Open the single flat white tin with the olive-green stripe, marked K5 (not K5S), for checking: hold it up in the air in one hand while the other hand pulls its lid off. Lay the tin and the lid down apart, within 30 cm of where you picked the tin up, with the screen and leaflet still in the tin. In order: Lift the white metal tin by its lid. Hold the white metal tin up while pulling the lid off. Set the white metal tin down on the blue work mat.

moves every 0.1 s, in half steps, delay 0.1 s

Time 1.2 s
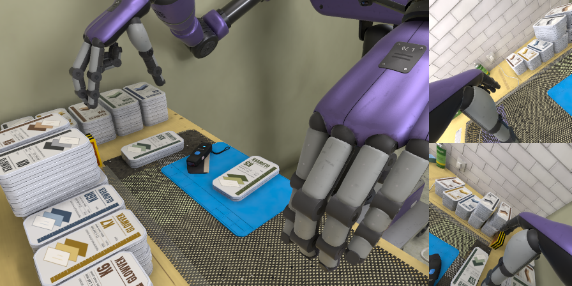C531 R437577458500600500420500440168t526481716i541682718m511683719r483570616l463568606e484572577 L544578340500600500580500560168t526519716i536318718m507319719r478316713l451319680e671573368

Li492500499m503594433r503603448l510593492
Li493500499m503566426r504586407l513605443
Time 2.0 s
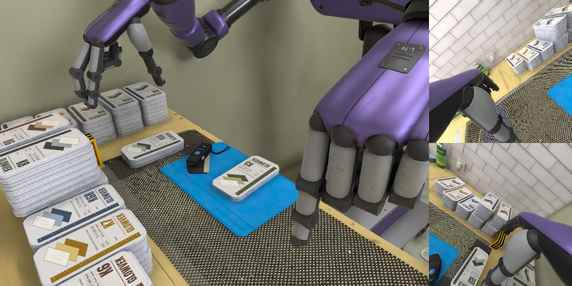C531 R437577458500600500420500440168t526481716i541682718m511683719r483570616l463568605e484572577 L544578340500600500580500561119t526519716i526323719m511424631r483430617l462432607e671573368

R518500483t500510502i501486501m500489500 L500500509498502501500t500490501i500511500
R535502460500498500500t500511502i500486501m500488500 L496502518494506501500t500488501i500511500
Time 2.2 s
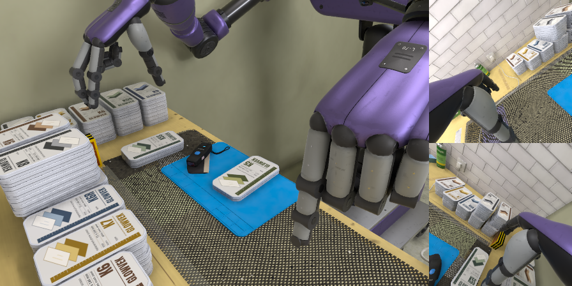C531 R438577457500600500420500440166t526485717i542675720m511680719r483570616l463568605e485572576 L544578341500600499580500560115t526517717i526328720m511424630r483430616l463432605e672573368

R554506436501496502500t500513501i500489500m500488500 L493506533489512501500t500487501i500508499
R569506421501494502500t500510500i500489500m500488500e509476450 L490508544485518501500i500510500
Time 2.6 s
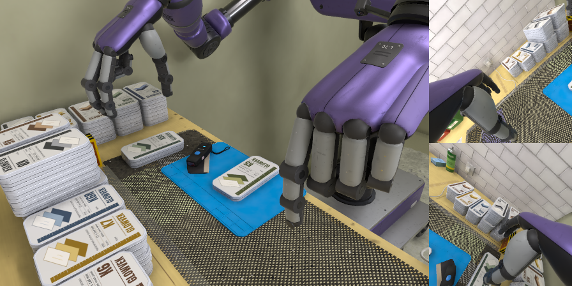C531 R451579441500600502423501436134t527500718i541658720m511662719r483570616l463568605e486567566 L541580349498599487587508549093t527503718i527343720m511424630r483430616l463432605e674576370

R563510429496474500500t500510500i500490500m500488500e498474476 L483516569476528502500t500490500i500504500
R551508443495466498500t500512500i500496500m500490500e488474495 L484518566479528503500t500488500i500503500
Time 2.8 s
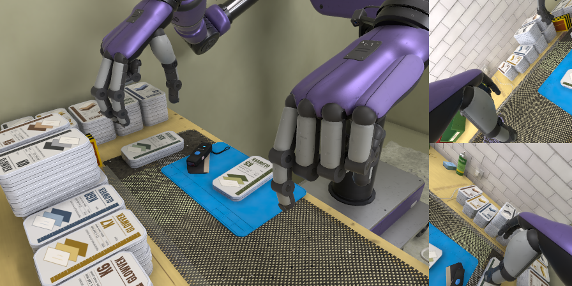C531 R458581432499600503430502429121t527506718i541652720m511655719r483570616l463568605e485563563 L539582356496597477591513538086t527498718i527348720m511424630r483430616l463432605e676578370

R536508462494462497500t500505500i500496500m500495500e485484510 L485518568479528503500t500488500
R523506476491462496500t500503500m500497500e492500514 L483518569479528503500t500496500i500508500m500500499r500500499l500500499
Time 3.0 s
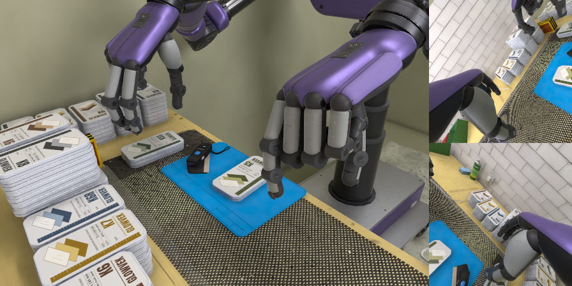C531 R462582427499600504441503419111t527513718i541650720m511650719r483570616l463568605e483559563 L537584362492595469595517527078t527490718i527349720m511424630r483430616l463432605e677580371

R517504486491462496500i500500499 L483516569479528503500i500501500m501500500r499500500
R513502491491462496500t500509500i500497500m500495500r500501497l500500497 L485516568480530502500t500496500i500504500m500500499
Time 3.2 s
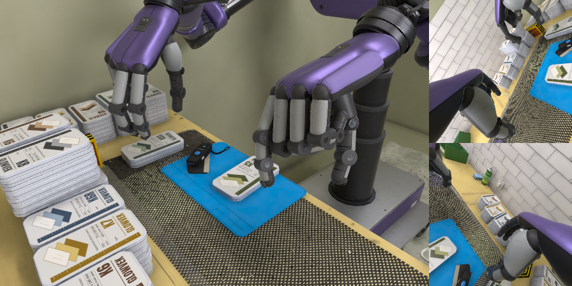C531 R464583426500600503450503413110t527512718i541649720m511649719r483570616l463568605e483559564 L535585367489592463596519519074t527489718i527353720m511424629r483430615l462432604e678581372

R511504494491462496500t500501500i500499500m500499500r500501500l500500499 L485518568480530502500t500497500i500497500m500500501l501500500
R509506495494462497500t500501500i500499500m500501500r500500501 L484518566480528504500
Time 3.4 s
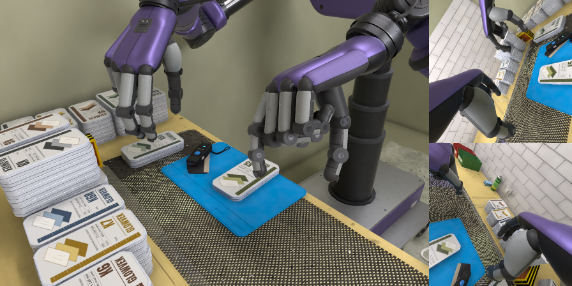C531 R465583424500600502468502405103t527517718i541647719m511646719r483571614l463568603e482559566 L532587376483587454598521503072t527486718i527353720m511424629r482430616l462432604e680583373

R509506495495464498500i500501500l501500502 L485518568480528504500
R511504494496464497500 L488520566479530503500
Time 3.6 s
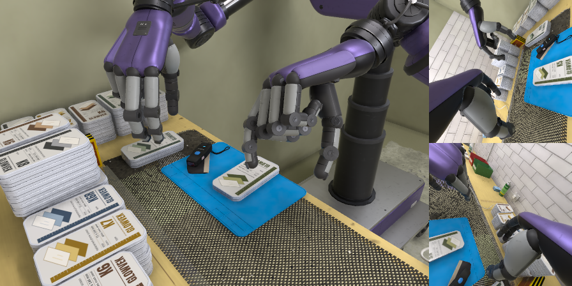C531 R466584424501600501479502402106t527515718i541648719m511648719r483570616l463568604e482559566 L531588381479584450597522494073t527486718i527351720m511424630r482430616l463432604e680584374

R511504494496464497500 L487520564479530503500
R508504493496464497500 L486518565480530502500
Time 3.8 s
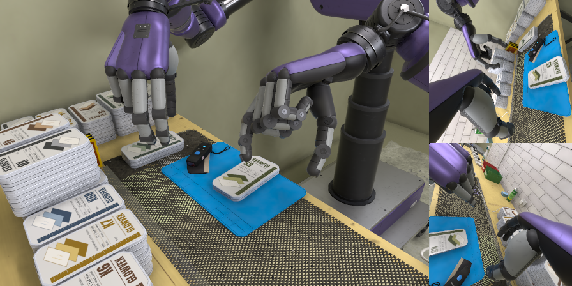C531 R467585423501600501497501400107t527515718i541648719m511649719r483570616l463568605e482558565 L528590390471577444595521478073t527486718i527350720m511424630r482430616l463432604e682585375

R509504495496464497500 L485520563480530502500
R509504495496464497500 L485520563479530503500
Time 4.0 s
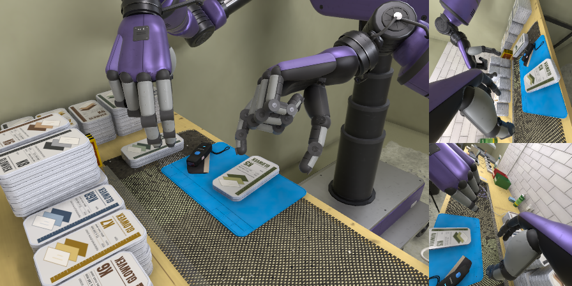C531 R468586422502600501512501401107t527515718i541648719m511649719r483570616l463568605e482556563 L526592396464572440592518467073t527486718i527350720m511424630r482430616l463432604e683586375

R511504494496464497500 L487520564479528503500
R511506494497466499500 L487520564480528504500
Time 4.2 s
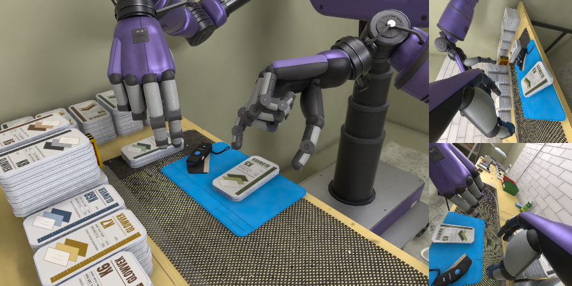C531 R469587421503600501527500404107t527515718i541648719m511649719r483570616l463568605e483555560 L524594403457566438588515456073t527486718i527350720m511424630r482430616l463432604e683587376

R508504493497466499500 L486524562479530503500
R510504492497464499500 L486524562479530503500
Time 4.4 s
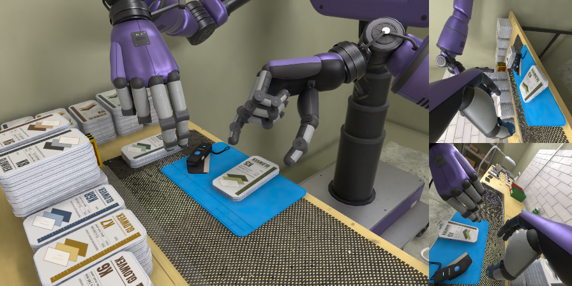C531 R470588420503600500541499409107t527515718i541648719m511649719r483570616l463568605e484553557 L522596410450559437583512446073t527486718i527350720m511424630r482430616l463432604e683588377

R511504494500464500500 L485528561479530503500
R511506494500466500500 L485536561480530502500
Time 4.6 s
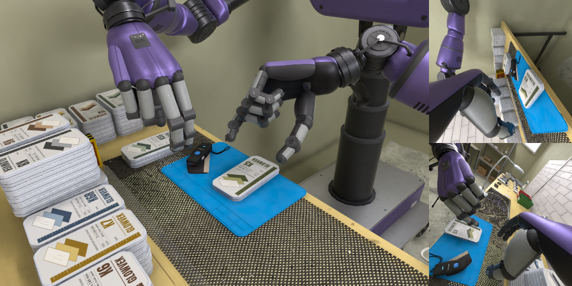C531 R470589419503600500551498414107t527515718i541648719m511649719r483570616l463568605e485551554 L520598415445555437578508439073t527486718i527350720m511424630r482430616l463432604e683588377

R511502494500472500500 L488548548485526501500
R510502497501478502500 L492560532491518500500e512500500
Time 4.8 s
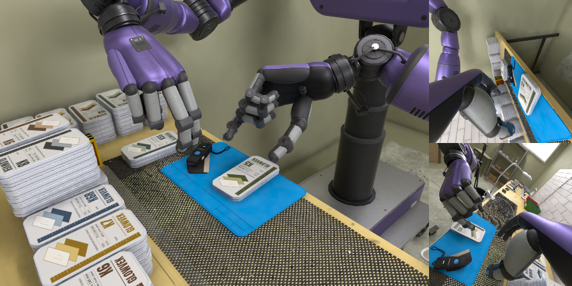C531 R471589419504600500562497422107t527515718i541648719m511649719r483570616l463568605e486548549 L518601421438549438572503431073t527486718i527350720m511424630r482430616l463432604e683589377

R504500500501486502500 L497556515496510500500e513500499
L500542504500506500500e512502500
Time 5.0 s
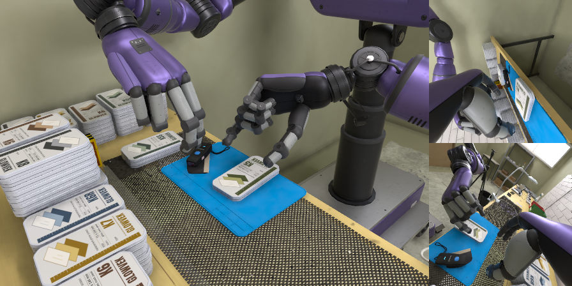C531 R472590418504600500569498427107t527515718i541648719m511649719r483570616l463568605e488544545 L517608424436546439569500427073t527486718i527350720m511424630r482430616l463432604e684590378

L503524501e506500499
Le499494494
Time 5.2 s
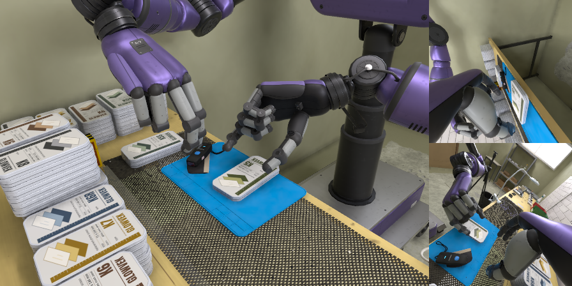C531 R472590418504600501569498428107t527515718i541648719m511649719r483570616l463568605e489543544 L517612425434546440568500426073t527486718i527350720m511424630r482430616l463432604e687592380

L502500499
hold
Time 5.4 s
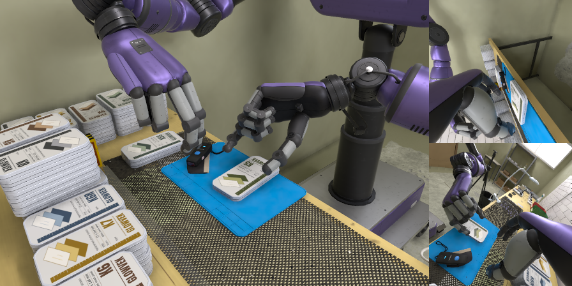C531 R472590418504600501569498428107t527515718i541648719m511649719r483570616l463568605e488543544 L517612424434547441567501426073t527486718i527350720m511424630r482430616l463432604e687591379

hold
hold
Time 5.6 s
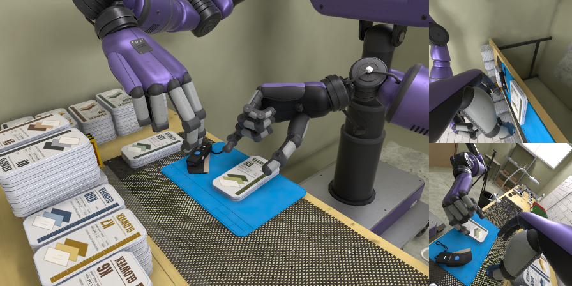C531 R472590418503600501569498427107t527515718i541648719m511649719r483570616l463568605e488544544 L517612424434547441567501426073t527486718i527350720m511424630r482430616l463432604e687591379

R504496503
R504494503 L504496503
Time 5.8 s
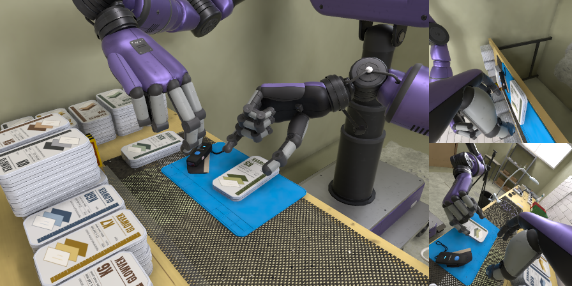C531 R472590418504600501569498427107t527515718i541648719m511649719r483570616l463568605e488544544 L517612424434547441567501426073t527486718i527350720m511424630r482430616l463432604e687591379

hold
R504496503
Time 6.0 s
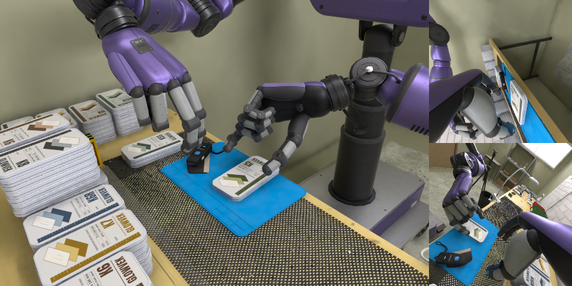C531 R472590418503600501569498427107t527515718i541648719m511649719r483570616l463568605e488543544 L517612424434547441567501426073t527486718i527350720m511424630r482430616l463432604e687591379

hold
hold
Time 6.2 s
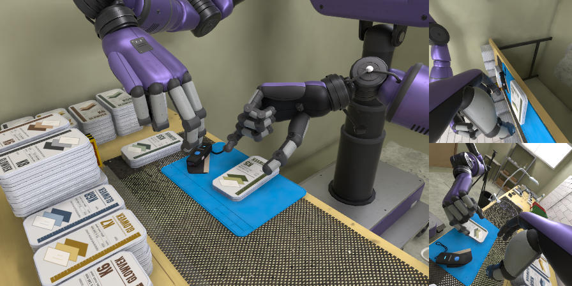C531 R472589418504600501569498427107t527515718i541648719m511649719r483570616l463568605e488544544 L517612424434547441567501426073t527486718i527350720m511424630r482430616l463432604e687591379

L503510501
L506522499
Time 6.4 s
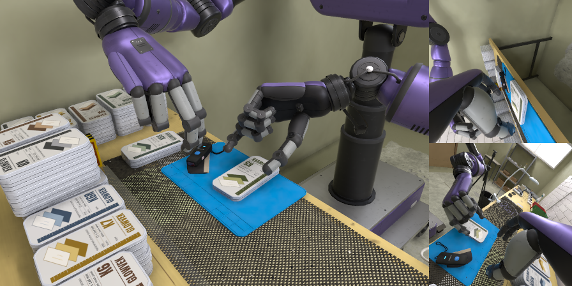C531 R472590418504600501569498427107t527515718i541648719m511649719r483570616l463568605e488544544 L517612424434547441567501426073t527486718i527350720m511424630r482430616l463432604e687591379

L510538497
L511546499
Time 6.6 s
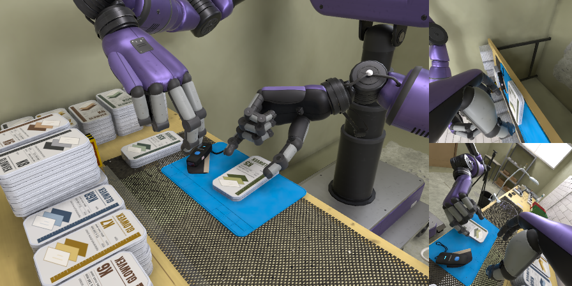C531 R472590418504600501569498427107t527515718i541648719m511649719r483570616l463568605e488544544 L518617424435547441567501426073t527486718i527350720m511424630r482430616l463432604e689592380

L507544501
L504534503
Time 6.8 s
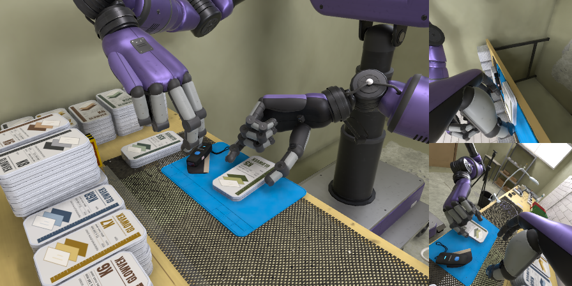C531 R472590418504600501569498427107t527515718i541648719m511649719r483570616l463568605e488544544 L518622424435547441567501426073t527486718i527350720m511424630r482430616l463432604e692594382

L503524501
L504516503
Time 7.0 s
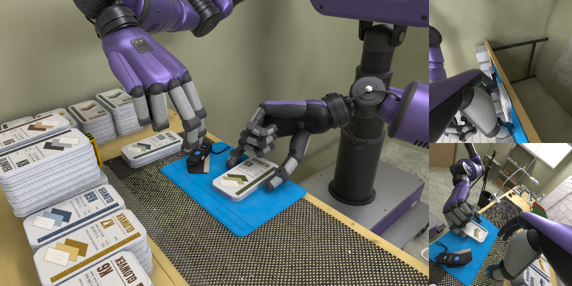C531 R472590418504600501569498427107t527515718i541648719m511649719r483570616l463568605e488544544 L518624424434547441567501426073t527486718i527350720m511424630r482430616l463432604e692595382

L504508503
hold
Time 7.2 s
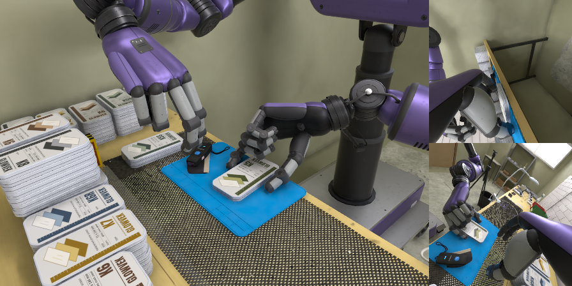C531 R472589418504600501569498427107t527515718i541648719m511649719r483570616l463568605e488544544 L518626424434546441567501426073t524486718i526350720m511424630r482430616l463432604e693596383

hold
Lt502492500i500508500
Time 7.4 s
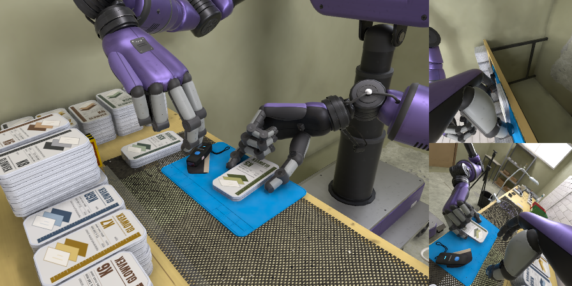C531 R472590418504600501569498427107t527515718i541648719m511649719r483570616l463568605e488544544 L518626424434547441567501426073t524486718i526350719m511424630r482430616l463432604e693596383

Lt502489500i500512500
Lt502489500
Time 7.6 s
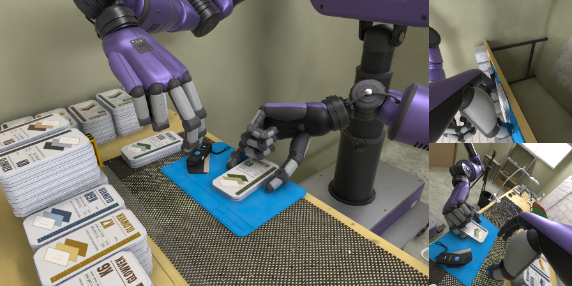C531 R472590418504600501569498427107t527515718i541648719m511649719r483570616l463568605e488544544 L519626424434547441567500426070t524484718i526353719m511424630r482430616l463432604e693596383

Lt503489500i501498500
Lt503491499i502509499m500500497r500499498l501499498
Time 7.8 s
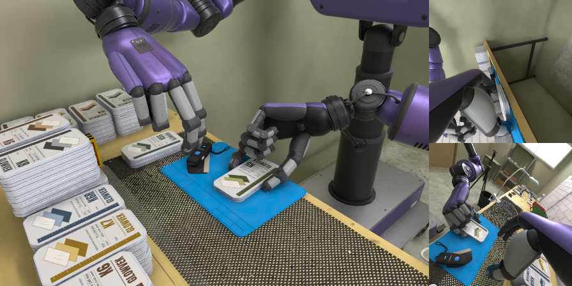C531 R472590418504600501569498427107t527515718i541648719m511649719r483570616l463568605e488544544 L519626424434547441567500426061t524478718i525358720m511424630r482430616l463432604e693596383

Lt504479498i503523498m500501494r501500495l501499495
L501504502t504470496i504536495
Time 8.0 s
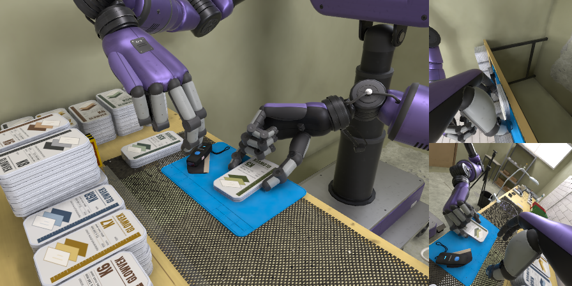C531 R472590418504600501569498427107t527515718i541648719m511649719r483570616l463568605e488544544 L519626424434547441567501426059t524476717i526358719m511424629r482430615l463431603e693596383

Lt504470496m500500494r500500495l501499496
L503504501500500500500t504464495i504537494m500500494r500500495l501499496
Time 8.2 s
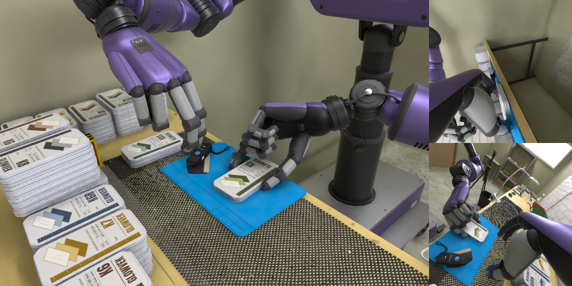C531 R472590418504600501569498427107t527515718i541648719m511649719r483570616l463568605e488544544 L518626424434547441567501426058t524476717i526361719m511425625r483430611l463431600e693596383

Lm500500494r500499495l501499496
Lm500500495r500499495l501499496
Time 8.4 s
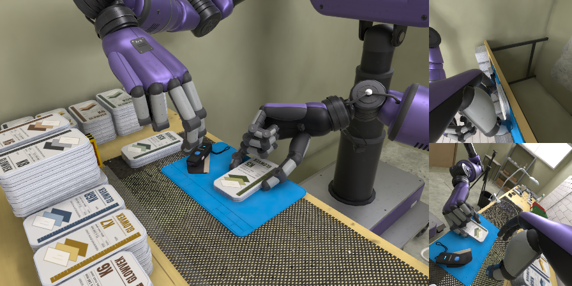C531 R472590418504600501569498427107t527515718i541648719m511649719r483570616l463568605e488544544 L518626424434546441567501426057t524476718i526361719m511424619r483430607l463430596e694596383

Lt505464494m500500495r499499495l500499496
Lm500500495r499499495l500499496
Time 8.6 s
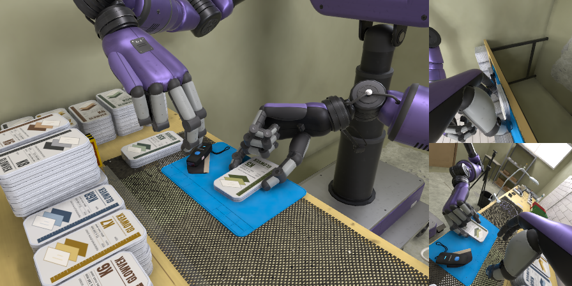C531 R472590418504600501569498427107t527515718i541648719m511649719r483570616l463568605e488544544 L518626424434546441567501426057t524476718i526361719m511424616r483429604l463429594e694596384

L500498500m500499495r499499495l500499496
L500490500
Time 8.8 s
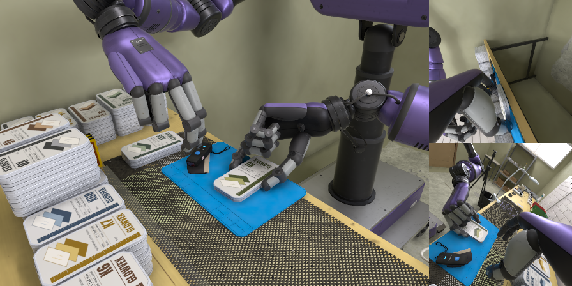C531 R472590418504600501569498427107t527515718i541648719m511649719r483570616l463568605e488544544 L518625424434546441567501426057t524476717i526361719m511424613r483429601l462428591e693596383

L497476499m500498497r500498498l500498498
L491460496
